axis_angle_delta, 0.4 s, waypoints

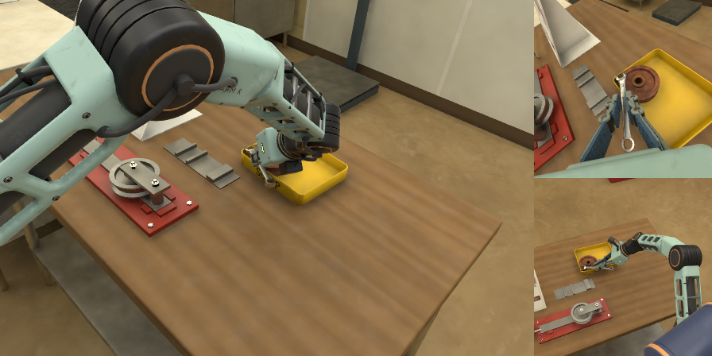R 677 109 68, 28 64 -71, 90 -43 -3, 13. Base. Camera 129 -385 619, 58 51 -63, 69 -72 6

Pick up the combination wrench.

position: -3.6 11.8 0.1; rotation: 0.25 -0.08 0.97 19.0; gripper: 0.0
base: 0.0 0.0 0.0
